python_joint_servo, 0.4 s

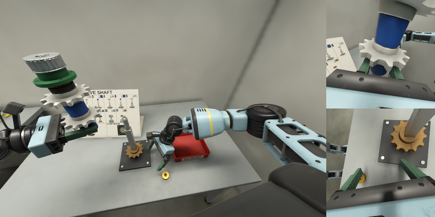R joints 99 36 -99 101 -86 51 -42, 450 -59 800, -10 49 -86, 98 18 0, 110. L joints 83 64 -58 119 -46 31 -56, 478 123 1075, 24 -96 -16, -97 -24 0, 44. Torso joints 417. Base. Head -17 40. Camera 190 -25 1334, 73 -23 -64, -29 -96 0
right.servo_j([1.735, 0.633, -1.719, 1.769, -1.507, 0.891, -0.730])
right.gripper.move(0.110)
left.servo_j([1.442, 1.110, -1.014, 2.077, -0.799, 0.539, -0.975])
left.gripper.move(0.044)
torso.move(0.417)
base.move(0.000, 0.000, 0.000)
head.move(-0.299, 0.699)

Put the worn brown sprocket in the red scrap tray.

right.servo_j([1.461, 0.552, -1.385, 1.359, -0.995, 0.880, -1.379])
left.servo_j([1.385, 1.167, -0.959, 2.097, -0.733, 0.567, -1.040])
left.gripper.move(0.034)
